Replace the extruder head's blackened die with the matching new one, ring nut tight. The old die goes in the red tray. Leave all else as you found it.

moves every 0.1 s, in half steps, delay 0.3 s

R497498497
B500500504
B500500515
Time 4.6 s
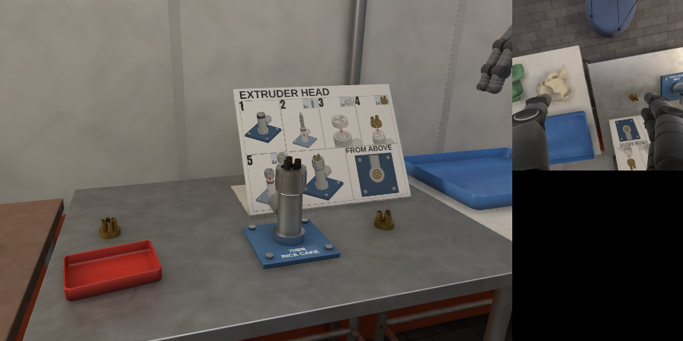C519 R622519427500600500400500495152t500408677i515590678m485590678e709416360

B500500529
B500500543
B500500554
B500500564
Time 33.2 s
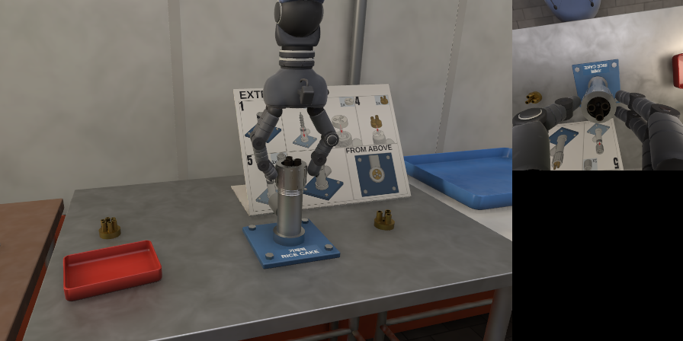C519 R517558429500600500401500490056t500460677i515539678m485539678e625452424

R500496497500470500500t500500499i500494500m500500499
R500498497500446500500t500507498i500495499m500495499
R499496499501422499500t500518494i500487496m500486496e496484490
R499496499503408500500t500529490i500480493m500478494
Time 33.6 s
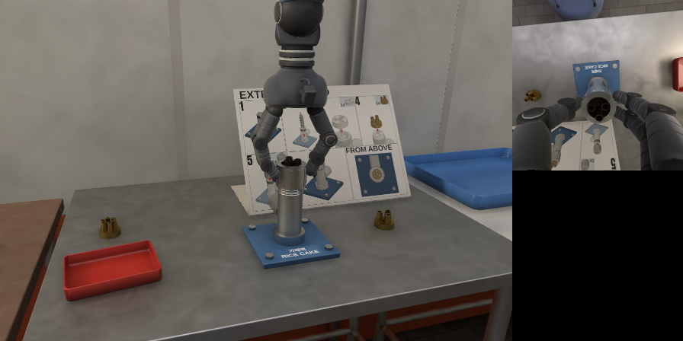C519 R517558429500600500401500484049t500464677i515535679m485536679e625451424

R497496497501402501500t500531489i500478493m500476493e495476486
R497494497500400500500t500531489
R497494497501400499500
R496494496500402500500e492476483
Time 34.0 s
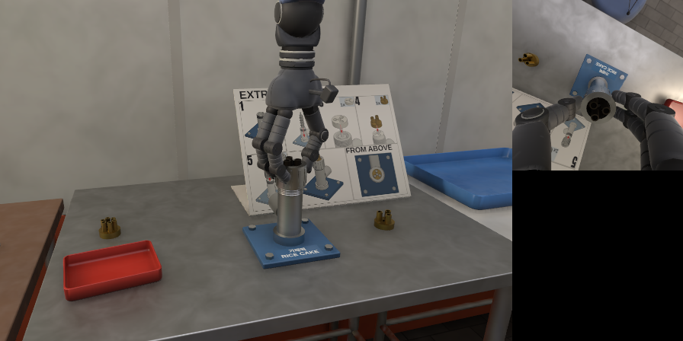C519 R517558429500600500428500431046t500465676i515532678m485534677e624448422

R496494496500402500500
R497492494501400501500
R496492493501400501500e492472480
R496492493500400500500e487470477
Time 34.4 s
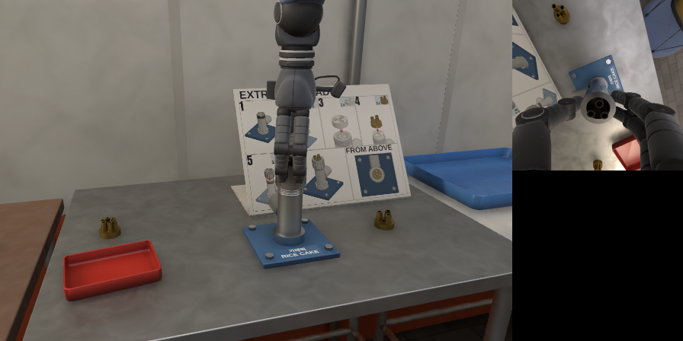C519 R517558430500600500493500400045t500465676i515532678m485534677e623442418

R497492491501400499500e487472477
R496492490500402500500e488474478
R496492490500400500500e488474476
R499492490501396501500e488474476
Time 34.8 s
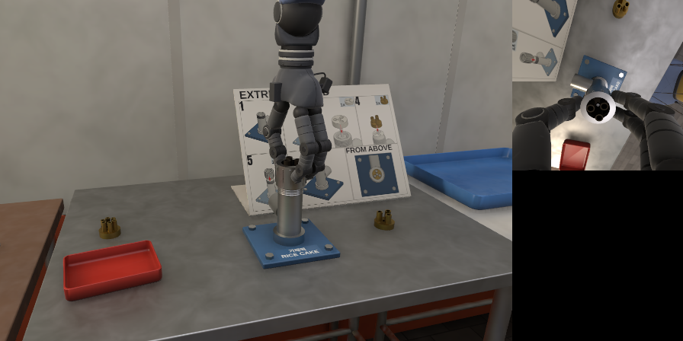C519 R517558430500600500563500422045t500465676i515532678m485534677e621436413

R500492489501396501500e487472474
R500492489500394500500
R500490489500396500500
R500490489500396500500
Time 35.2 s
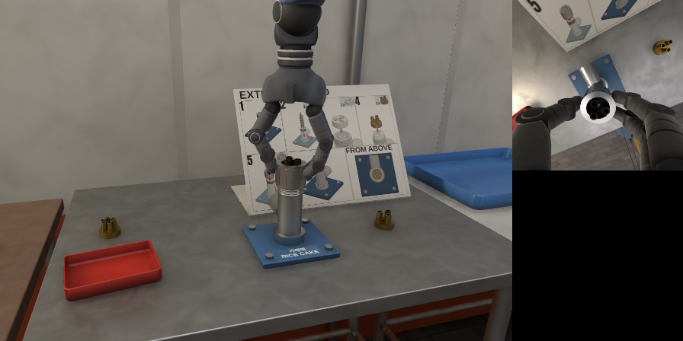C519 R517558430500600500599500486045t500465676i515532678m485534677e619429407

R503490489500396500500e481470465
R503490489500396500500
R505490490500396500500
R506490492500396500500
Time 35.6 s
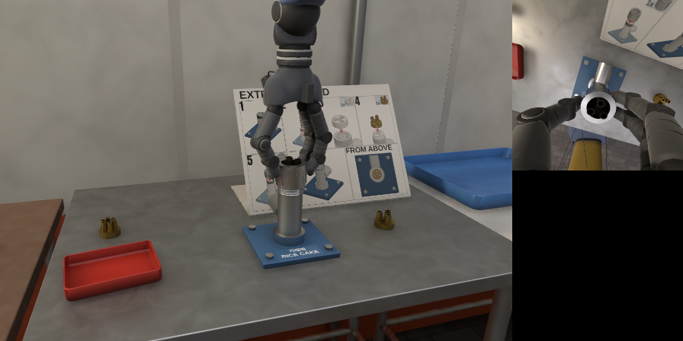C519 R516558430500600500580500560045t500465676i515532678m485534677e616423401

R503492494500416500500
R500496497500456500500
hold
hold
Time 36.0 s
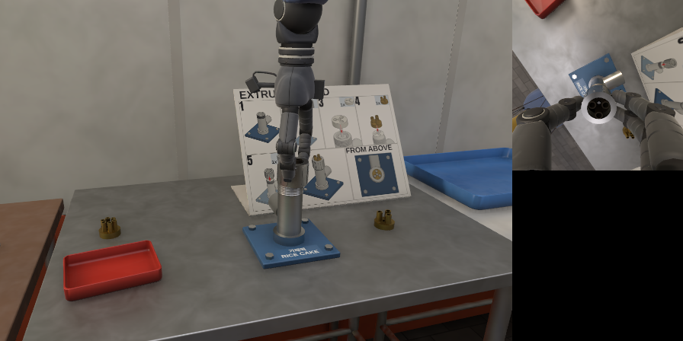C519 R517557428500600500516500599045t500466676i515533678m485535678e612416393

hold
hold
R499488496
R499480496e507504507
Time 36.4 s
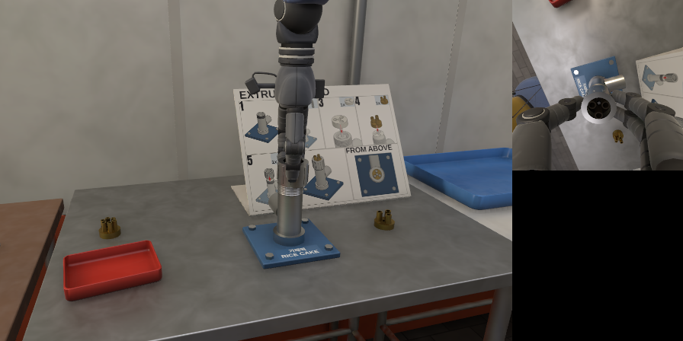C519 R517557429500600500505500600045t500466676i515533678m485535678e611415391

R500462497e518506513
R500446497e524508516
R492426497e525512521
R478416494500502500500e509510513
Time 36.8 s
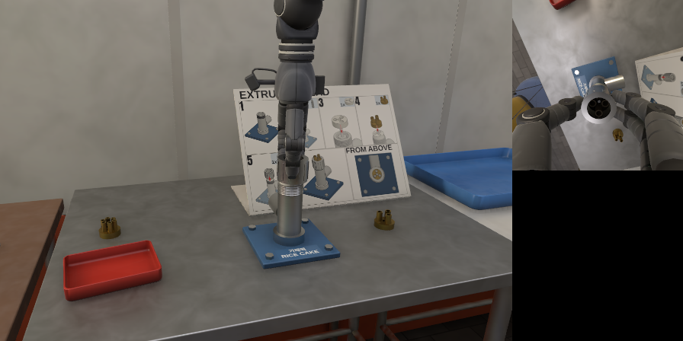C519 R517555428500600500505500600045t500466676i515533678m485535678e612415391

R444442487499506499500e463510502
R409480479500508497500
R393520477501508499500
R400544478500508500500
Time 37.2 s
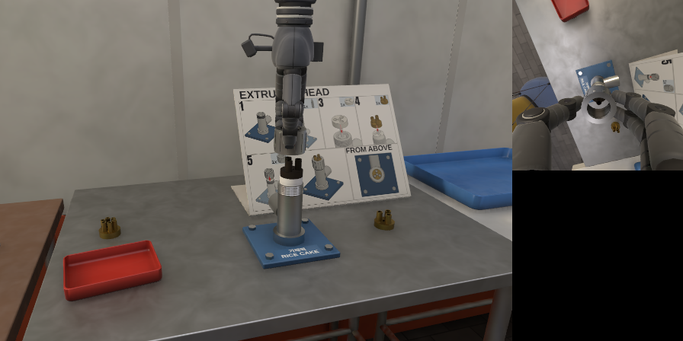C519 R514540428499600500507500600045t500466676i515533678m485535678e618416394

R424566483500508500500
R444584487501508501500
R459596489501508501500
R471602492501508501500
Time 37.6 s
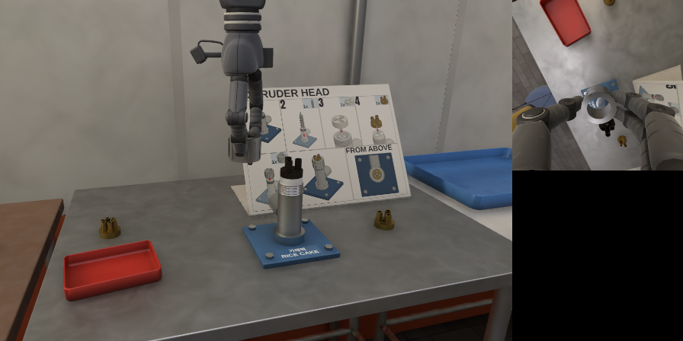C519 R493546424501600500513500599045t500466676i515533678m485535678e599421393

R480602494501508501500
R490594495501506501500
R497582497500506503500e489572546
R499568499e497570547
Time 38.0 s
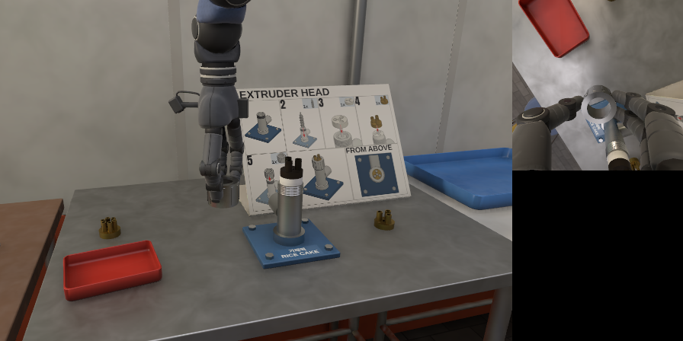C519 R485567422501600500518500598045t500466676i515533678m485535678e587434399

R500552500501504501500e493554531
R499538496
R500520494
R500510497
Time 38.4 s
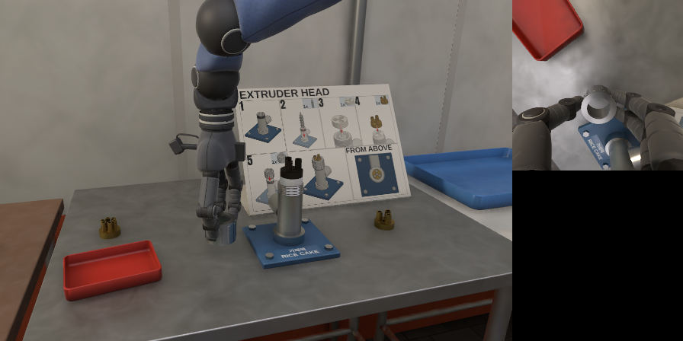C519 R484585422500600499522500598045t500466676i515533678m485535678e584447407

hold
hold
hold
Rt500523493i500483496m500482496
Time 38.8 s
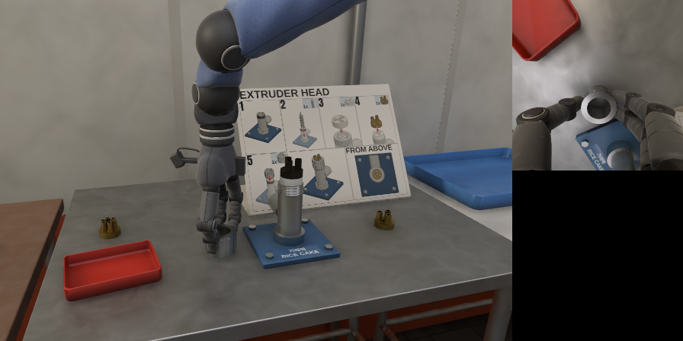C519 R484590422500600500523500597045t500466676i515533678m485535678e583452409

R500494497t500508498i500494499m500494499
Rt500499500i500501500m500501500
R500494497t500498500i500502500m500502500
R500486497t500497500i500503500m500503500
R500472497t500497500i500504500m500504500
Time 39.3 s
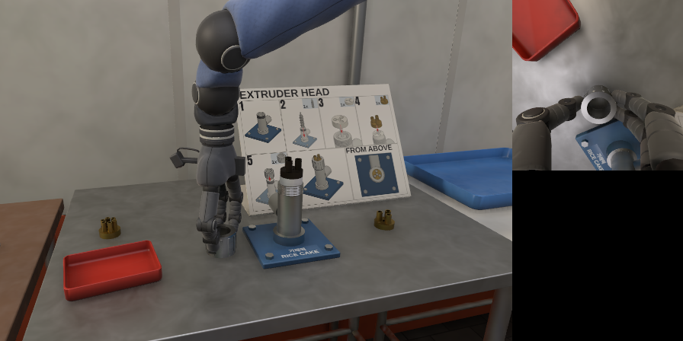C519 R484589422500600500523500597046t500466676i515533678m485535678e583452409

R500456497500502500500t500494500i500507500m500506500
R500440497500506500500i500505500m500503500
R501420499500512500500
R504406499500518500500
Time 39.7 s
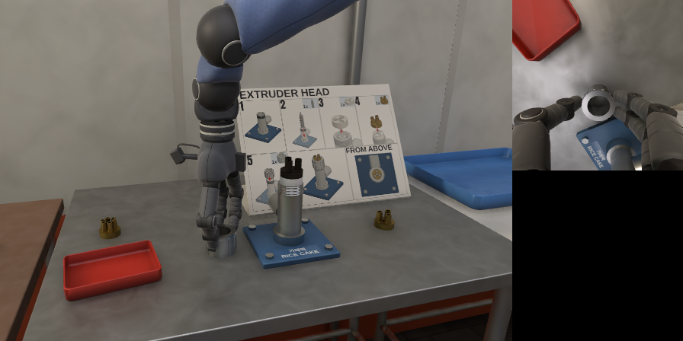C519 R484587422500600500523500597053t500462676i515536678m485539678e583450408

R510400502500522500500
R517398501499522499500
R527398502499522499500
R535404505499522499500
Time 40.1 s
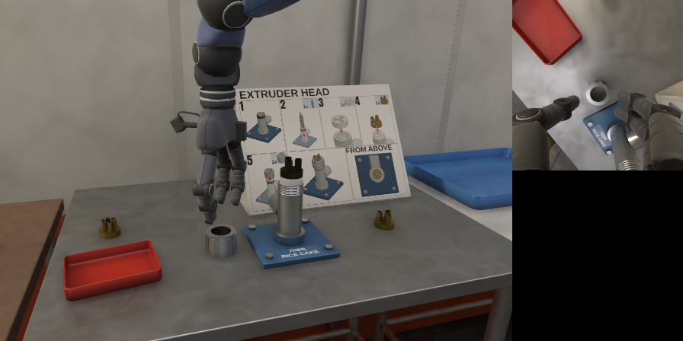C519 R484571422499600500531500595061t500457676i515541678m485542678e588442405

R552416509499522499500
R568428511500522497500
R579448514501522499500e571470502
R584470514499520499500e573482508
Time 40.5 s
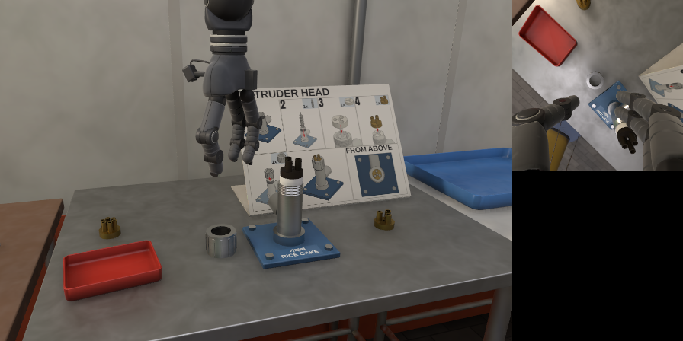C519 R490550423499600500547501589062t500457676i515541678m485542678e597432402

R577490512499518499500e565496516
R565506511500514497500
R542518507500512497500
R524526502499510499500
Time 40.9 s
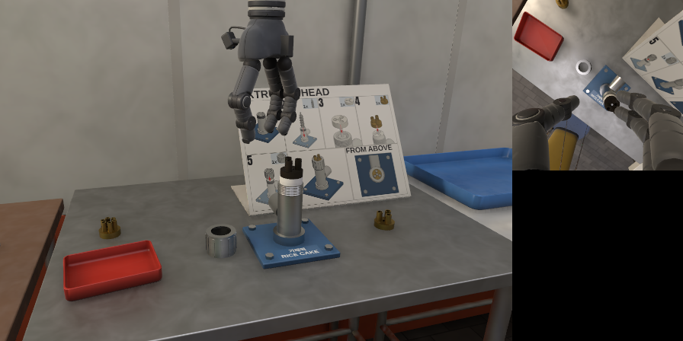C519 R506539427499600500560501580062t500457676i515541678m485542678e614426403

R509522497500506500500
R503512497
R502504496
hold
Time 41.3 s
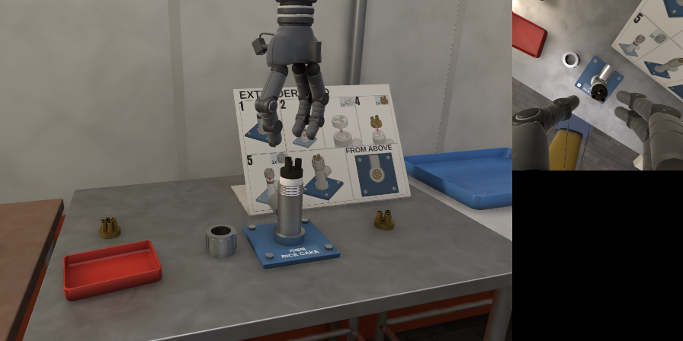C519 R516542429500600500568501574062t500457676i515541678m485542678e623427407

hold
hold
hold
R499500499500498500500t500505500i500495500m500495500
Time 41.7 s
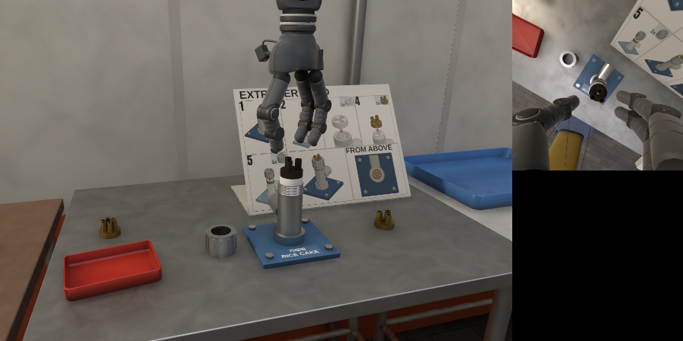C519 R517544429500600500568500573062t500457676i515541678m485542678e623428408

R499502496500494500500
R499506496501488499500i500495500m500495500
R499508496501484499500t500505500i500494500m500495500
R497512494500478500500t500505500i500494500m500495500
R499516496500476500500i500494500m500495500
R499520496500480500500t500505500i500494500m500495500
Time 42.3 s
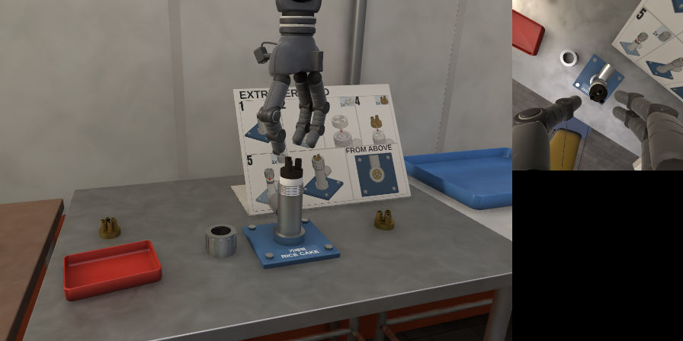C519 R517546429500600500565500576053t500461676i515537678m485538678e623428407

R499520496500488500500t500504500i500494500m500495500
R500520497500494500500t500504500i500494500m500495500
R500518497t500504500i500494500m500495500
R500512497t500504500i500494500m500495500
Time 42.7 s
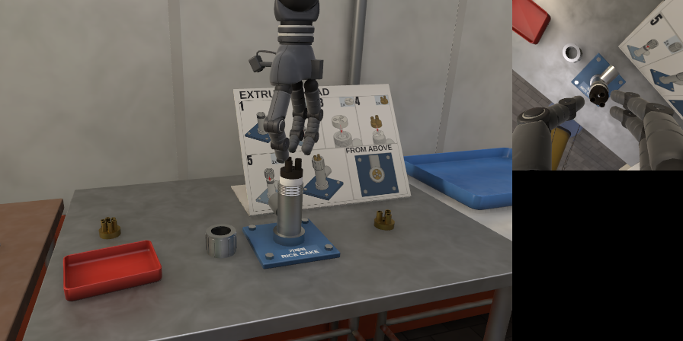C519 R516549428500600500552500585042t500467676i515530678m485532678e621429408

R500504497t500504500i500494500m500495500
R499500496t500504500i500499500m500495500
Rt500504500m500495500
Rt500500501i500498499m500499500
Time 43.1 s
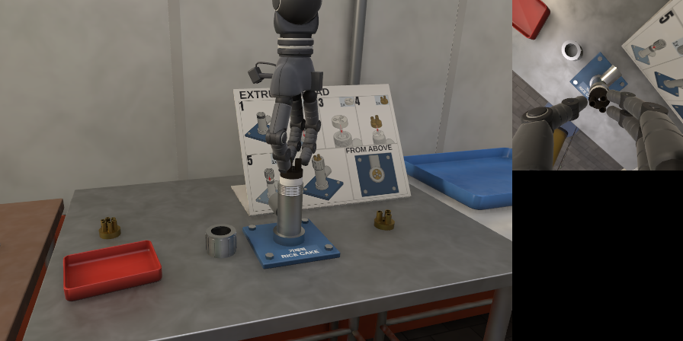C519 R517554428500600500550500587031t500472676i515524678m485526678e621431409

R499498499t500503499i500493498m500496499
Rt500508497i500490497m500493497
Rt500508497
Rt500509497m500493498
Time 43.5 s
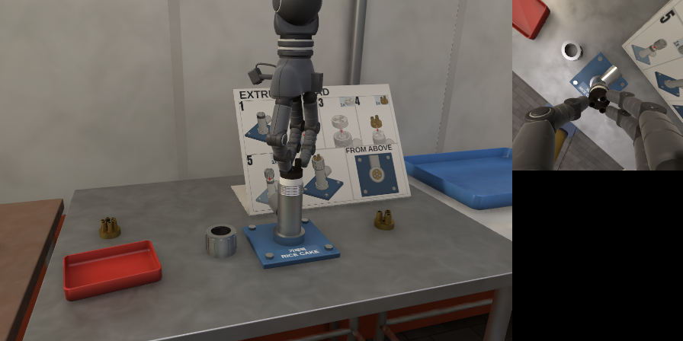C519 R517554428500600500550500587027t500474677i515523679m485524679e621431409

R500496497i500492498
R500490497
R499480496t500509497i500491498m500493498
R496464496
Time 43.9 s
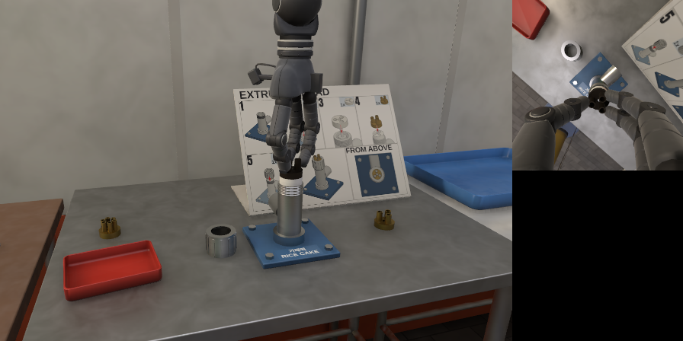C519 R516554428500600500550500587024t500475676i515521678m485522678e621431409

R490450493t500510497i500491497
R468442486m500492498
R440446480t500512496i500490496m500491497e443480468
R413464472
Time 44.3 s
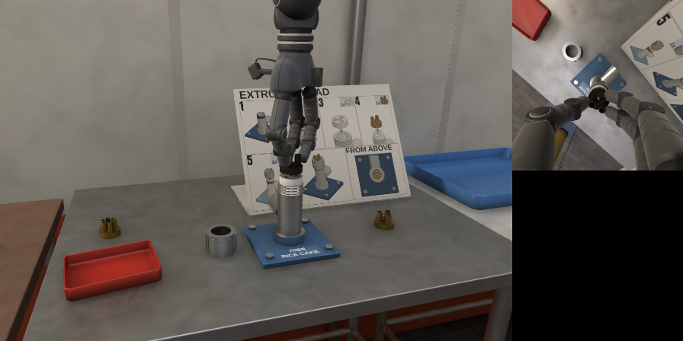C519 R516551428500600500550500587024t500475676i515521679m485522678e621430408

R401484467
R398504467i500491497
R401518467
R401528467
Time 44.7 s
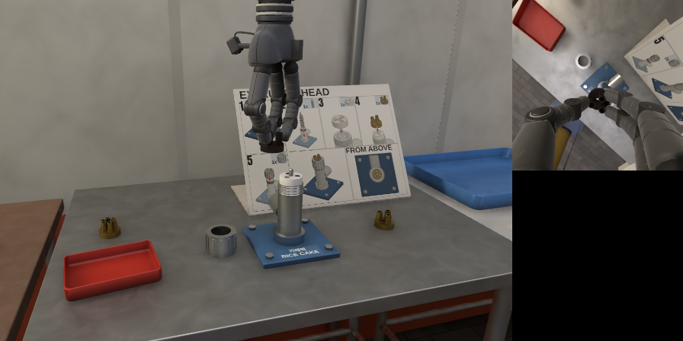C519 R505540425500600500550500587024t500475676i515520678m485522678e611425402

R402532466
R402538466
R406544467
R408548469
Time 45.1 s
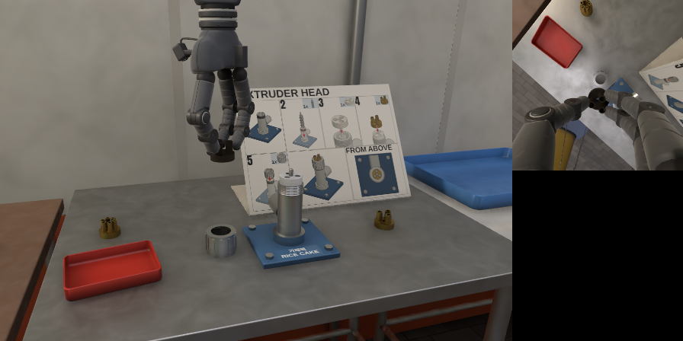C519 R483544418501600499550500587024t500475676i515520678m485522678e590430397

R412552470
R417556471
R426556474
R438556478
